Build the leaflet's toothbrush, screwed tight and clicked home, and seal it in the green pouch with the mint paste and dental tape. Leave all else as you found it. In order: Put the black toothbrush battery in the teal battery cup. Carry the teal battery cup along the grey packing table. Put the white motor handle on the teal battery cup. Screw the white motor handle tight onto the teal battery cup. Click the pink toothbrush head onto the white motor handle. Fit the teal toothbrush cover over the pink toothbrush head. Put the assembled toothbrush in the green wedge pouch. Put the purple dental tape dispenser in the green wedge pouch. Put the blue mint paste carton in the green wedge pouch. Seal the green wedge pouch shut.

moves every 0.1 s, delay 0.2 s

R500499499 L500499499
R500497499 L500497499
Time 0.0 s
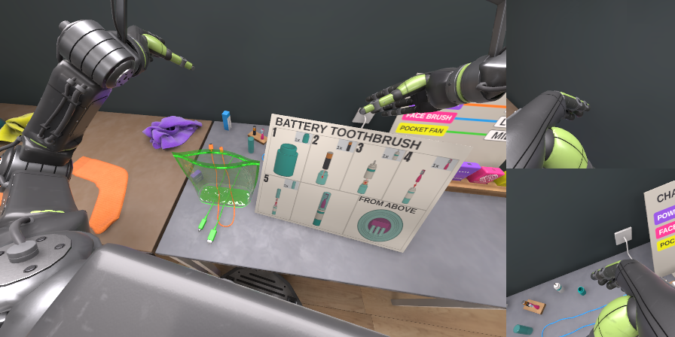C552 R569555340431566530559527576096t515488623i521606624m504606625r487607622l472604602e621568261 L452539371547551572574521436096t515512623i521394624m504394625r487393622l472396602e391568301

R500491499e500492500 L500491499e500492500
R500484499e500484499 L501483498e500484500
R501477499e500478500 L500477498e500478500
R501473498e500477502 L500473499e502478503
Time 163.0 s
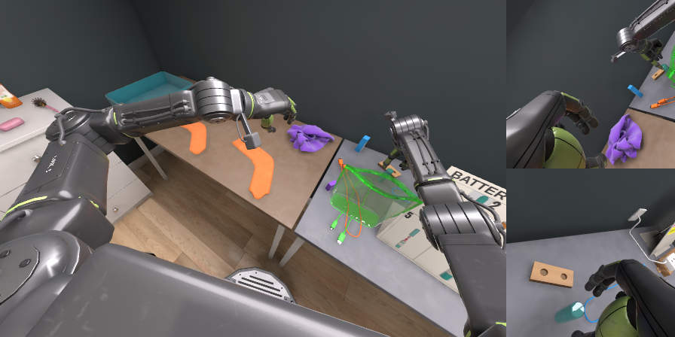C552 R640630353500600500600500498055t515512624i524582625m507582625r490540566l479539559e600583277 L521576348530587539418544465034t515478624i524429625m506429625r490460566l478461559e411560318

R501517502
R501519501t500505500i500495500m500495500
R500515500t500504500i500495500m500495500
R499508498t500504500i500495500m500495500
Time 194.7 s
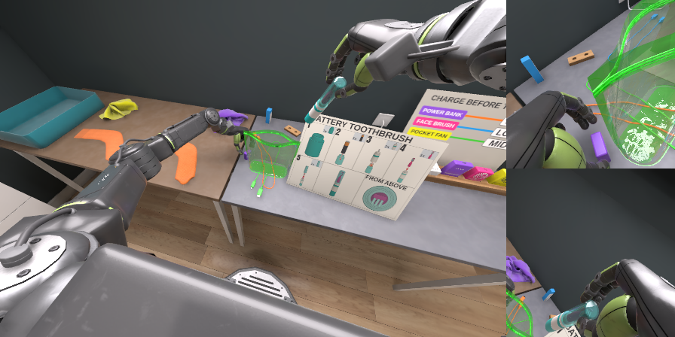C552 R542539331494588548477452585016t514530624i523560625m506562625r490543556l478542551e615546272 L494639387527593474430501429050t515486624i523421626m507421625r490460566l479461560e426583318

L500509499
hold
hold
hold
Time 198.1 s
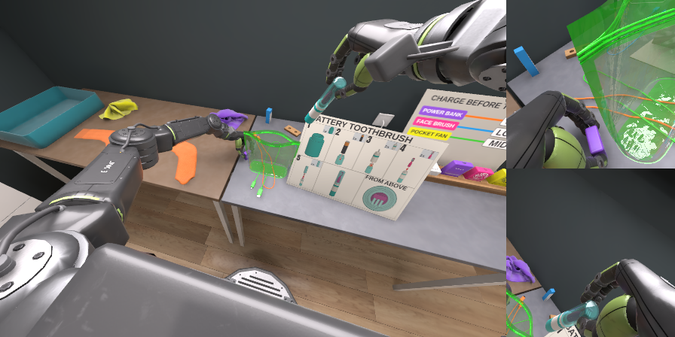C552 R542539331494588548477452585016t514529624i523560625m506562625r490543556l478542551e615546272 L495646386527593473430500428031t516478624i524432626m507432625r490458556l478458551e428574322

L497487502
L493475505
L489463506501501501500e491478503
L485456505501502501500e488474502
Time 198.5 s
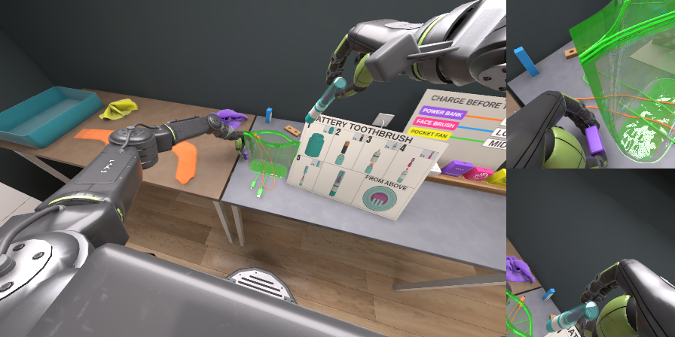C552 R542539331494588548477452585017t514529624i523560625m506562625r490543556l478542551e615546272 L495644387527592473430500428031t516478624i524432626m507432625r490458556l478458551e428573322

L481450505501503501500e486474499
L480448504501503501500e488475500
L480447503501503501500e490475500
L482447501501503501500
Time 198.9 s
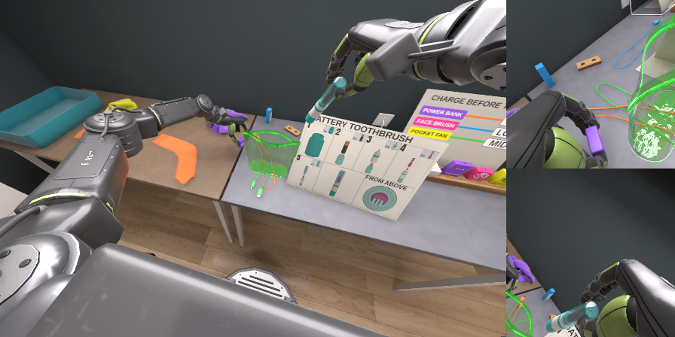C552 R542539331494588548477452585017t514529624i523560625m506562625r490543556l478542551e615546272 L488626390525593474428500430031t516478624i524432626m507432625r490458556l478458551e422562323

L487447497501503501500
L493448490501503502500
L506453478502503502500
L519462467502503501500e485477490
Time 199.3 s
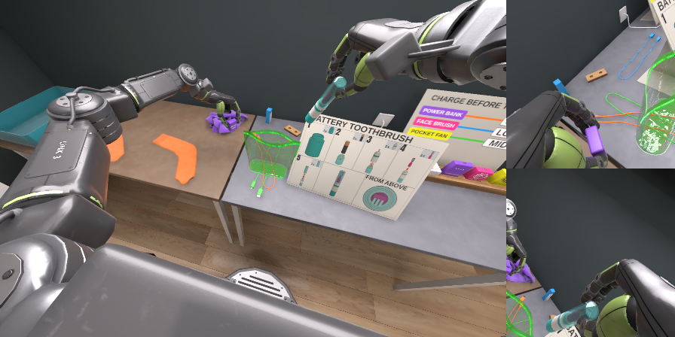C552 R542538331494588548477452585017t514529624i523560625m506562625r490543556l478542551e615546272 L481606391523594475426500433031t516478624i524432626m507432625r490458556l478458551e416551321

L528474461501504501500e490480492
L534484459501504501500
L538492458501503501500
L538497458501503501500
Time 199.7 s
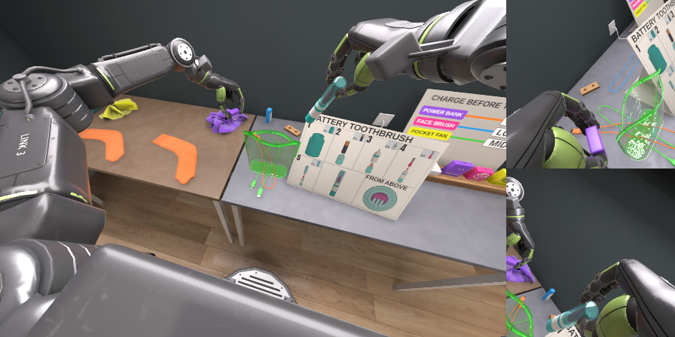C552 R542538331494588548477452585017t514529624i523560625m506562625r490543556l478542551e615546272 L486587379519595477422500437031t516478624i524432626m507432625r490458556l478458551e409541317

L539502459501503501500e509489503
L539506460501503501500
L539512461502503501500
L539518464502503501500
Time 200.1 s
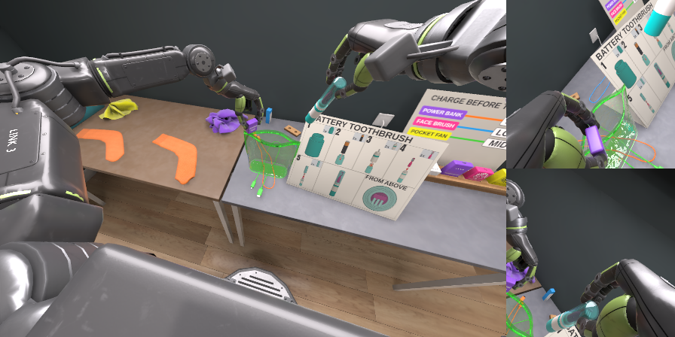C552 R542539331494588547477452585017t514529624i523560625m506562625r490543556l478542551e615546272 L503586361516596478420500441031t516478624i524432626m507432625r490458556l478458551e410537317

L537525468501503501500
L535532472501503501500e532501513
L532538478502503501500e534506513
L528543484502503501500e531514512
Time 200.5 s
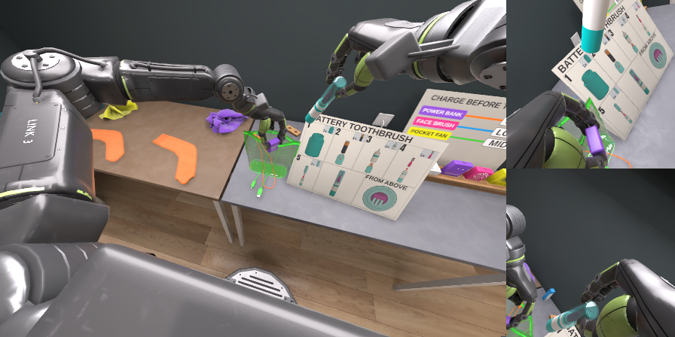C552 R542538331494588548477452585017t514529624i523560625m506562625r490543556l478542551e615546272 L519594346513597480417499444031t516478624i524432626m507432625r490458556l478458551e419535321

L523547488502503501500e531521511
L521548491502503500500t503482496m499508498r500499500e529526509
L520550493502503500500e528530507
L519550494503503501500e528532505
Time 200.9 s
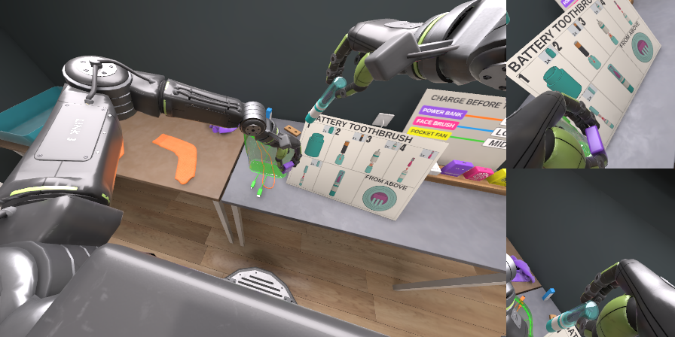C552 R542539331494588548477452585017t514529624i523560625m506562625r490543556l478542551e615546272 L531613338510598481414499448031t516478624i524432626m507432625r490458556l478458551e433540327

L517542495
L512533496502501501500
L506517498501501500500
hold
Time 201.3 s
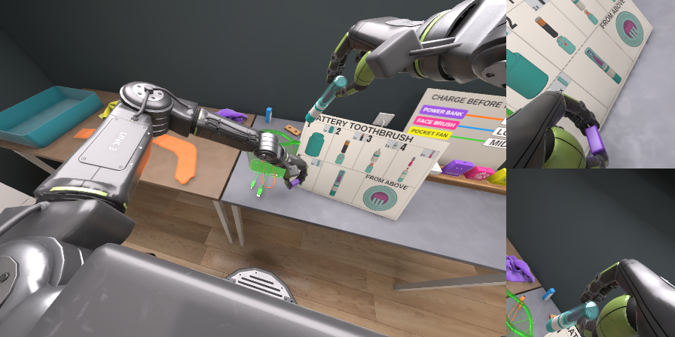C552 R542538331494588548477452585017t514529624i523560625m506562625r490543556l478542551e614546272 L540634336508598483412499452031t517478624i524432626m506432625r490457556l478458551e445553329

L499499499
hold
Lt500482496
L498502500496500498500
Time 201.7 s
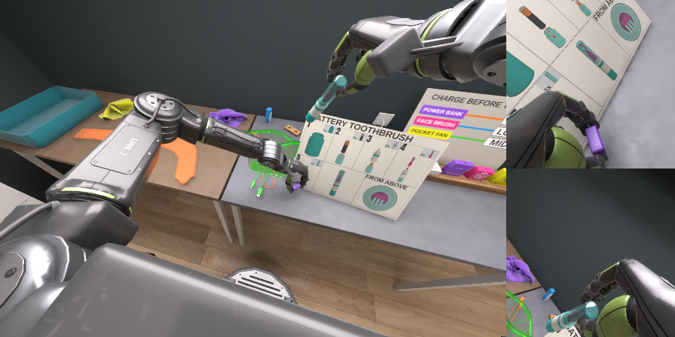C552 R542538331494588548477452585017t514529624i523560625m506562625r490543556l478542551e614546272 L542639335508598484412500453031t517478624i524432626m506432625r490457556l478458551e448556329

L498506501492500495500
L497509503489500493500
L497510503488500492500
L498508502492500494500
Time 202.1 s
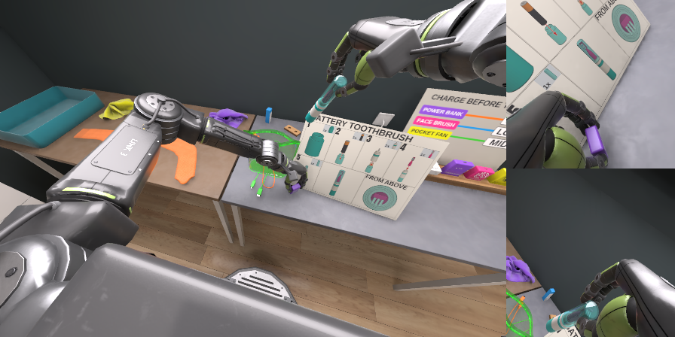C552 R542538331494588548477452585017t514529624i523560625m506562625r490543556l478542551e614546272 L542640335511597478412500453031t516478624i524432626m506432626r490457556l478458551e447557329

L498508500496500497500
L499507499e499512497
L499506499e501507498
Le501503499
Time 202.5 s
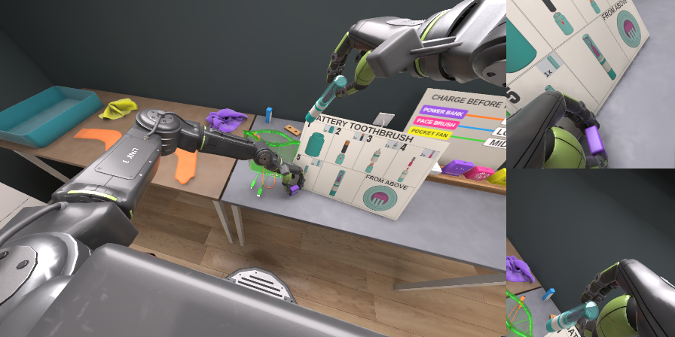C552 R542538331494588548477452585017t514529624i523560625m506562625r490543556l478542551e615546272 L542644336519592466412501453031t516478624i524432626m506432626r490457556l478458551e444566327

hold
L499502498500500500500
hold
Lt500486497i499507498m500505498
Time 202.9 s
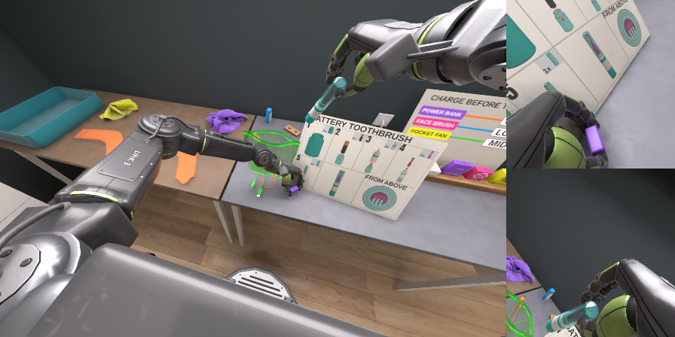C552 R542539331494588548477452585017t514529624i523560625m506562625r490543556l478542551e615546273 L542646336520592465412501453031t517478624i524432626m506432625r490457556l478458551e444568327

Lt500495499i500502499m500502499
Lt500501500i500499500m500499500
Lt500503500i500497500m500497500
Lt500505500i500495500m500495500
Lt499509500i500488500m500489500r500502503l501502502
L500499498501500501500t499505500i500491500m500492500r500502506l500501503
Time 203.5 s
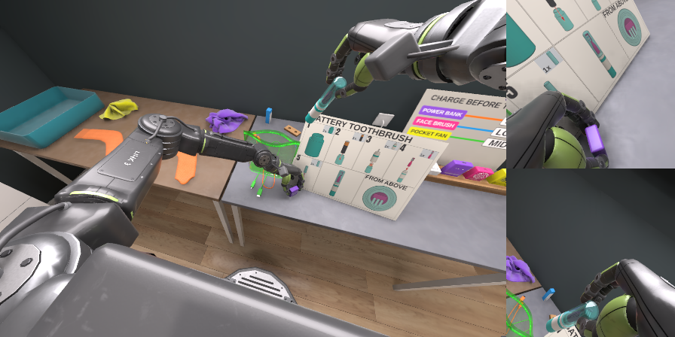C552 R542539331494588548477452585017t514529624i523560625m506562625r490543556l478542551e615546272 L542647336520592465412501453035t517480624i524430626m506430625r490457556l478458551e444568327

L501497497505500503500t499502500i500495500r500501504l501502506
L502495496510500506500r500501503l500501504e520468506
L501495495513500508500r500500502e518474504
L501495494513500508500l500500502e505495500
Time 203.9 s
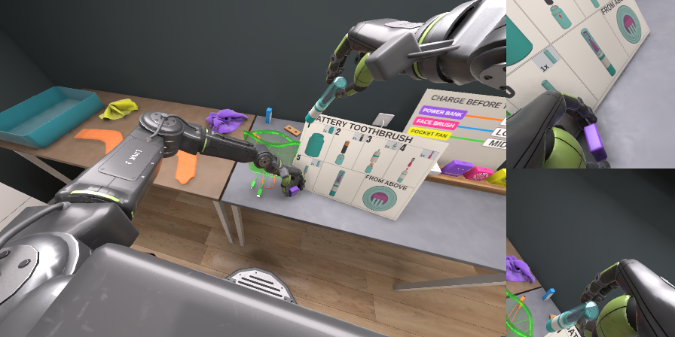C552 R542539331494588548477452585017t514529624i523560625m506562625r490543556l478542551e615546272 L542647336518593468412501453050t516486624i524420626m506421625r490459561l478460554e446565328

L501495496513500507500r500500502e500508499
L500496498513500507500r500500502e503509499
L500498497512500507500r500500502l500500502
L501496498509500504500r500500502
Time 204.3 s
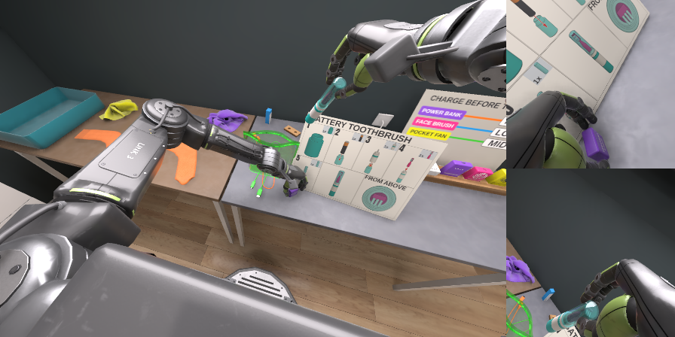C552 R542539331494588548477452585017t514529624i523560625m506562625r490543556l478542551e614546272 L542645335507599487412500453050t515486624i524421626m506421625r490459563l478461558e449560328

hold
Lr500501501l501500500
hold
L499499499
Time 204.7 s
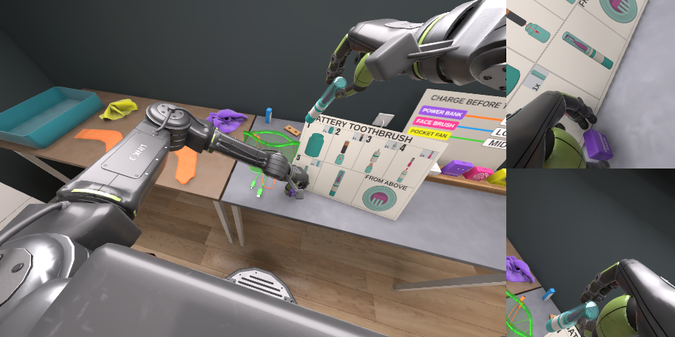C552 R542539331494588548477452585017t514529624i523560625m506562625r490543556l478542551e614546272 L542645335500600500412500453050t515486624i524421626m506421625r490459565l478461559e451562328

hold
hold
L499499499
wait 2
Lt500495500i500505500m500505500
hold
Li500506500m500505500
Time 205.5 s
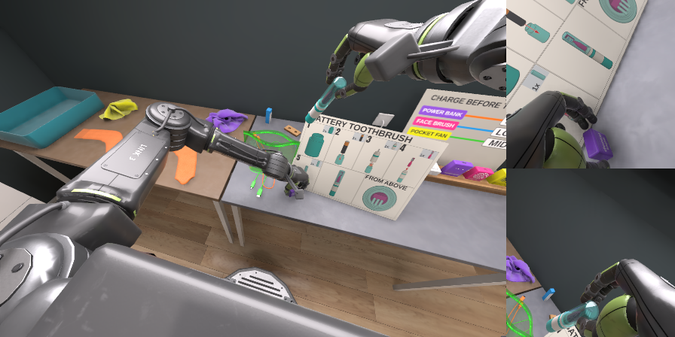C552 R542539331494588548477452585017t514529624i523560625m506562625r490543556l478542551e615546272 L542645335500600500412500453050t515486624i524421626m506421625r490460566l479461559e451562328

Lt499496500i500506500m500505500
L499499499t499496500i500506500m500505500
Lt500496500i500506500m500505500
Lt500496500i500506500m500505500
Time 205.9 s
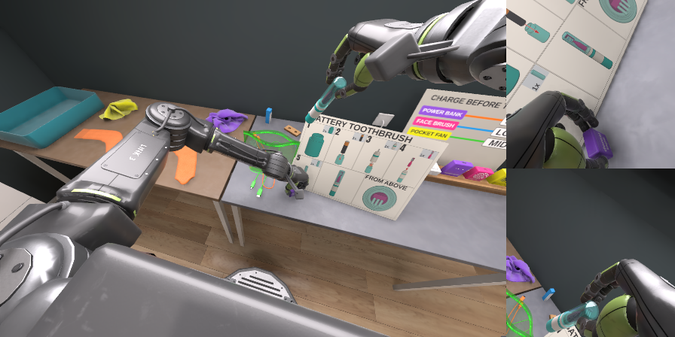C552 R542539331494588548477452585017t514529624i523560625m506562625r490543556l478542551e615546272 L542645335500600500412500453037t515480624i524428626m506428625r490460566l479461559e451562328

Lt500499500i500502500m500501500
Lt501491499i499504499m500503499r500500499l500500499
Lt501484497i499506498m500505498r500500497l500500497
Lt502481495i499508497m500507497
Lr500500497
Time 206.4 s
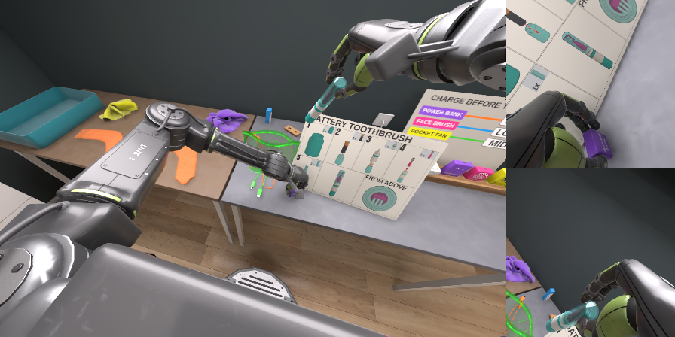C552 R542539331494588548477452585017t514529624i523560625m506562625r490543556l478542551e615546272 L542645335500600500412500453033t515479625i524432626m506431626r490460566l479461559e451562328

L499499499t501482495i498511497m499510497r500500497l501499498
Ll501499498
Lr500500497l500499498
L499495499i499506499r500500497l500500498
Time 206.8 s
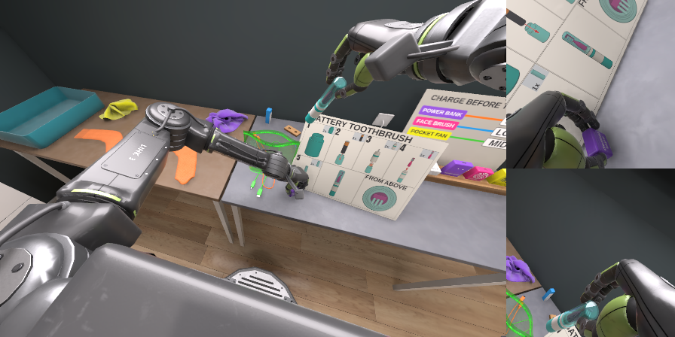C552 R542539331494588548477452585017t514529624i523560625m506562625r490543556l478542551e615546272 L542645335500600500412500453030t515477624i524432625m506431625r490460562l479460556e451562328

L499485499i500502500m501511496l500500498
L498472498501500499500
L494459494504500497500m501512496r500499498l500499498e484477502
L490451489506500494500e476477501
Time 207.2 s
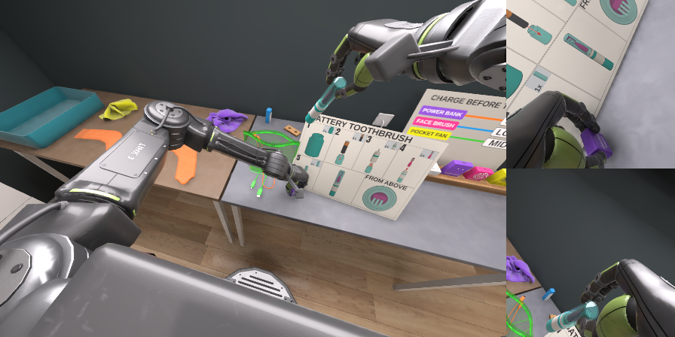C552 R542539331494588548477452585017t514529624i523560625m506562625r490543556l478542551e615546272 L542642335500600500412500453026t516475624i523438624m505430626r490460559l479460553e450560328

L487449488507500492500
L487448488507501492500t499484496r499498499
L488448488507501492500
L487449489507502493500e476477494
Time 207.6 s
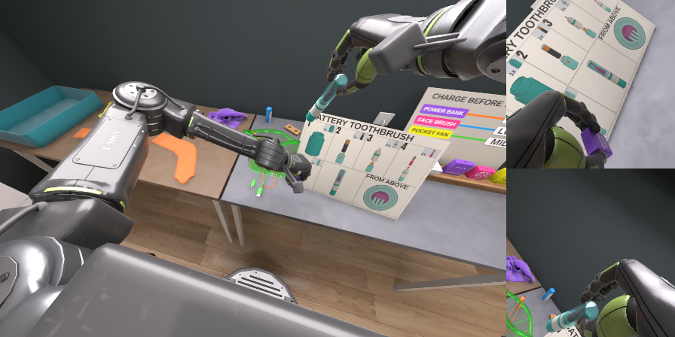C552 R542537331494588548477452585017t514529624i523560625m506562625r490543556l478542551e614545272 L539624332507600506412509453026t516475624i524437625m506430626r491459557l478459552e440550328

L486449491505505496500e475468492
L485449495504510500500e475460488
L480453500504515503500e473456482
L477459508504517505500e474455478
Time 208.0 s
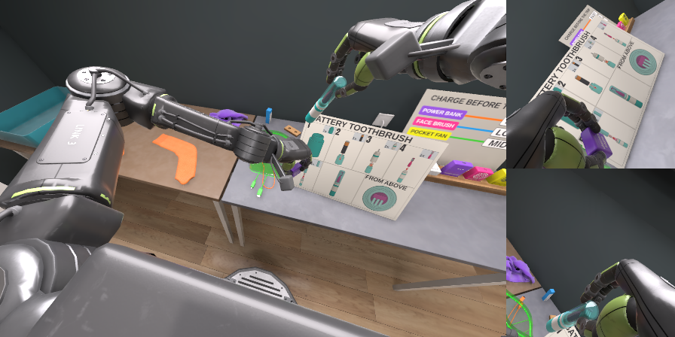C552 R542539331494588548477452585017t514529624i523560625m506562625r490543556l478542551e615546272 L533600328519597517412525459026t515475624i524437625m506430626r490458556l478459551e429541326

L478475519502516506500
L481489528500513506500
L483497534500512507500e493512501
L486503539498514509500m499513495r500499500e500534512
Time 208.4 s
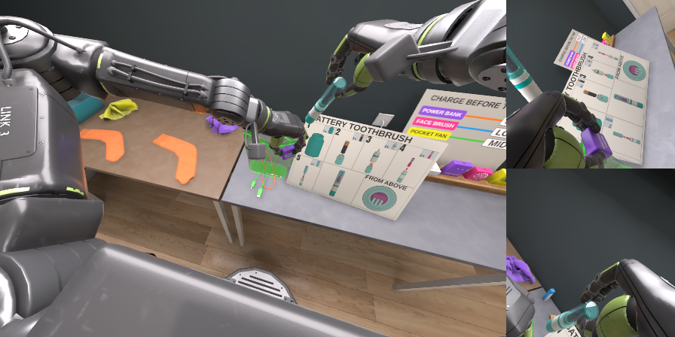C552 R542539331494588548477452585017t514529624i523560625m506562625r490543556l478542551e615546273 L524584332516597518404520482026t515475624i524437625m506430626r490458556l478459551e418524318

L488508543495516509500e513538517
L493509544494516508500
L497510543494517507500
L499509539494515506500
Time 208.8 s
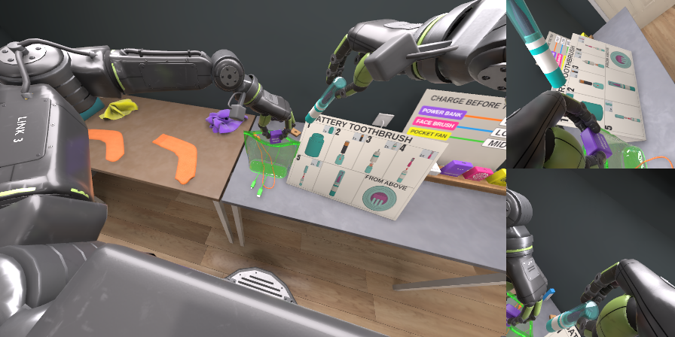C552 R542539332494588548477452585017t514529624i523560625m506562625r490543556l478542551e615546272 L518585349508599511400508501026t515475624i524438625m505430626r490457556l478459551e419534321

L499508532495513505500
L499505520497508503500
L499501507t498485497
hold
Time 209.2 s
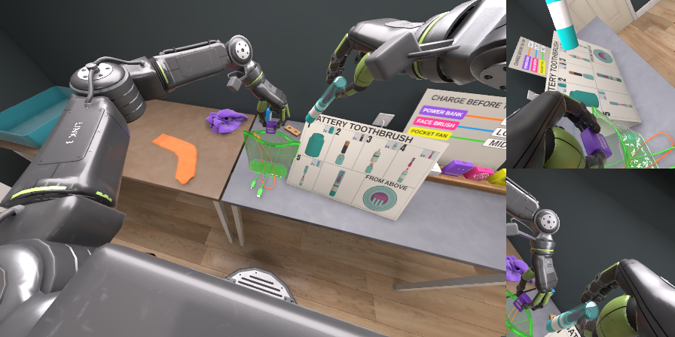C552 R542539331494588548477452585017t514529624i523560625m506562625r490543556l478542551e615546272 L516589366500600500403500524026t515475624i524438625m505430626r490457556l478459551e435542327

hold
L499499499501500500500
hold
hold
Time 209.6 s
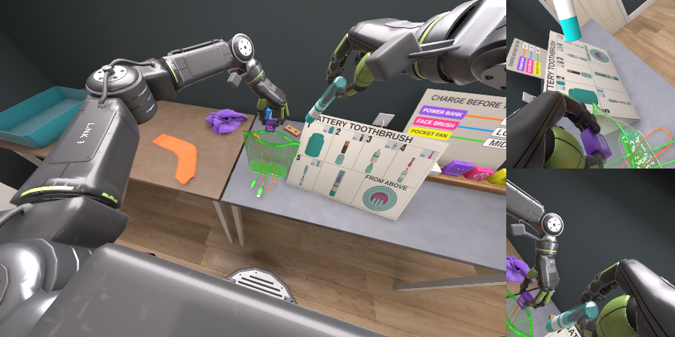C552 R541538331494588548477452585017t514529624i523560625m506562625r490543556l478542551e615546272 L516590368500600499404500526026t514475624i524438625m505430626r490457556l478459551e438543328

hold
hold
hold
L503508500501502501500
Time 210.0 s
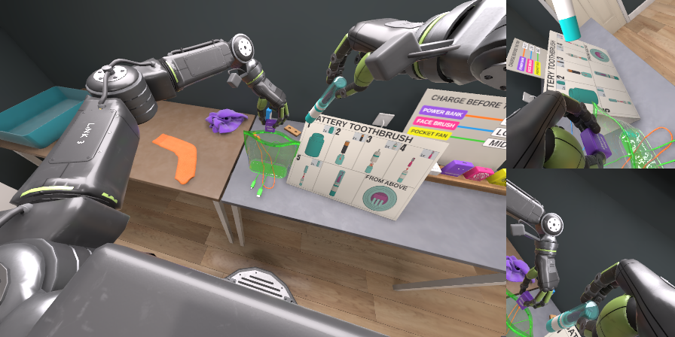C552 R542539331494588548477452585017t514529624i523560625m506562625r490543556l478542551e615546272 L516590368500600500404500526026t514475624i524438625m505430626r490457556l478459551e438543328

L506519502501504502500
L504526501501504505500t499484496i500501500m501514495e517507502
L500528498503501508500
L497528496504500510500
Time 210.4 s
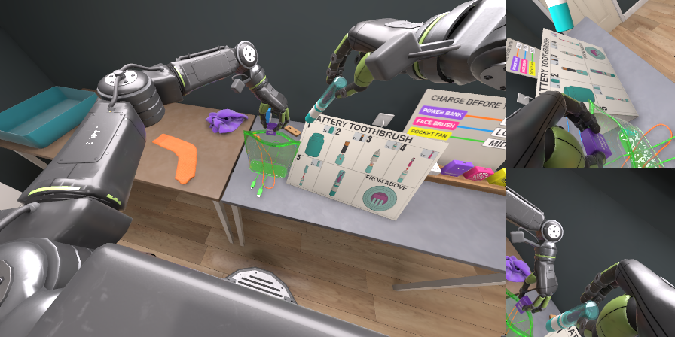C552 R542538331494588548477452585017t514529624i523560625m506562625r490543556l478542551e615546272 L518596369497600501405497530026t514475624i524438625m505430626r490457556l478459551e441545328

L496529495504500511500
L495529496504500511500
L494529497504500511500
L494529497503500511500e514504500
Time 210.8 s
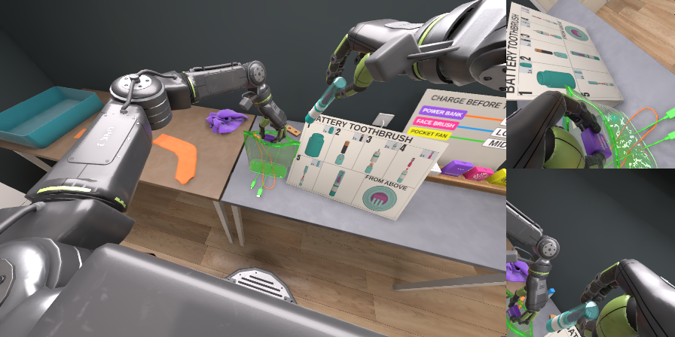C552 R542539331494588548477452585017t514529624i523560625m506562625r490543556l478542551e615546272 L516609368482598506407481530026t514475624i524438625m507430626r490457556l478459551e445547329

L494529498503500511500t502482495i498506498m499512496
L494530498504500511500
L495531498503500510500
L498530499502500509500
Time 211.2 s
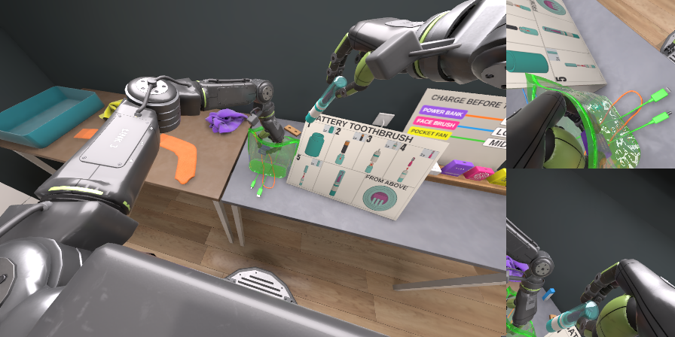C552 R542538331494588548477452585017t514529624i523560625m506562625r490543556l478542551e615546272 L513620368468594510411466529026t514475624i524438625m506430626r490457556l478459551e450548329

L500528499503500507500
L503524498502500505500
L505520498501500504500
L506517498501500503500e520510496
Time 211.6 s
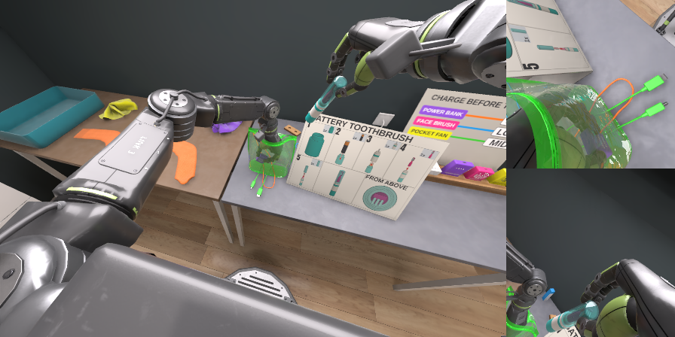C552 R542538331494588548477452585017t514529624i523560625m506562625r490543556l478542551e614546272 L512635368455588514416452527025t516475624i523439624m505430626r490457556l478459551e457554328

L506514497501500502500
L504507498
hold
hold
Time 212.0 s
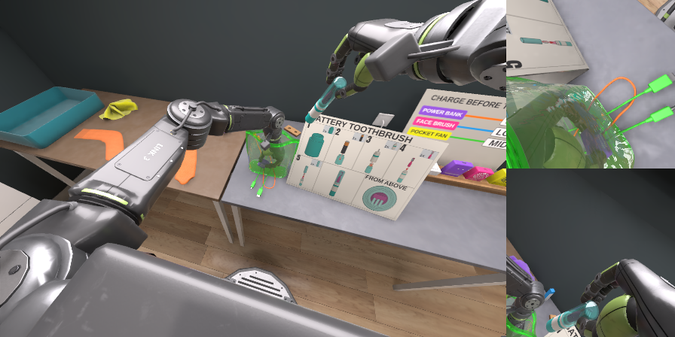C552 R541539331494588548477452585017t514529624i523560625m506562625r490543556l478542551e614546272 L515642367451586515418449527025t516475624i523439624m505430626r490457556l478459551e464559327

Rt502521493i499490496m500489495
hold
hold
hold
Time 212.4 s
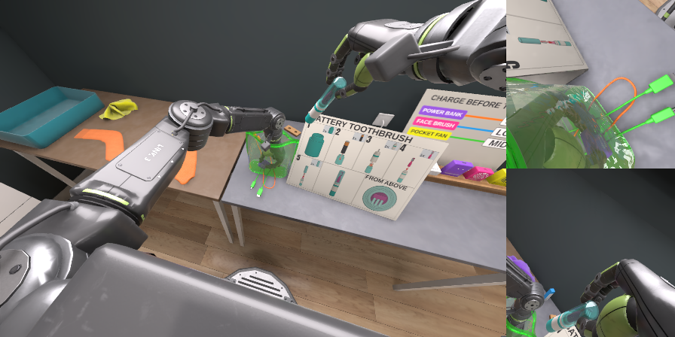C552 R542539331494588548477452585016t514529624i523559625m506562625r490543556l478542551e615546272 L515643367451586515418449526025t516475624i523439624m505430626r490457556l478459551e464560327

hold
R508496506501500499500
R517492513501500498500 Lt501487497i500502499m501509497r500500501l500500501
R525490519501500497500 L499499499t500498499i500492501m501500499r500502504
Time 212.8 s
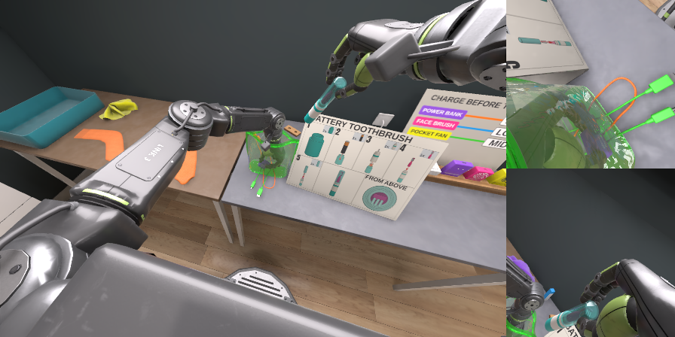C552 R542539331494588548477452585016t514529624i524559625m506562625r490543556l478542551e614546272 L515643367451586515418449526025t516475624i523439624m505430626r490457556l478459551e464560327

R529489523501500496500 Lt499509500i501485501m501492499r500502508l500501505
R531488524501500496500 Lt499512500i501484501m501491499r500501504l501502507
R530487523502500496500 L498497499t499513500i500485500m500491499r500500502
R525489519502500496500 L494487499500500499500t500507500i500493500m500496500r500500502
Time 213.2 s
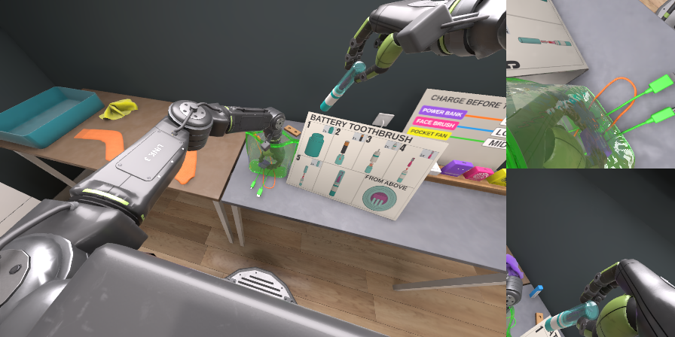C552 R554535341498587548475453584016t514529624i524559625m506562625r490543556l478542551e617546269 L515643367451586515418449526036t515478624i524429625m506426625r490459562l478459554e464560327

R518491514 L491476500499500497500t500502500
R509494507501501499500 L491469501498500495500i500501500l500500501
L493466500498500493500r500500502
R499499499501500499500 L497464499498500491500
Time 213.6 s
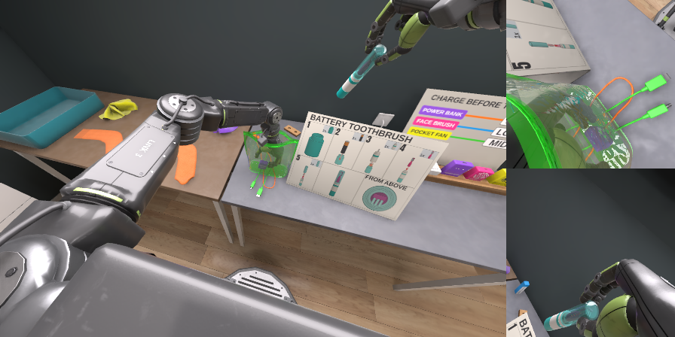C552 R564531349502587549473453584016t514529624i524559625m506562625r490543556l478542551e618546267 L512636368454587515417451527053t515487624i524419625m506419625r490459564l479461559e460557328

R498499499e500501500 L501465499497500490500e484486501
Re500499500 L504465499496500489500r500501501e488489500
L505465500496500488500e489491500
L505466501496500488500
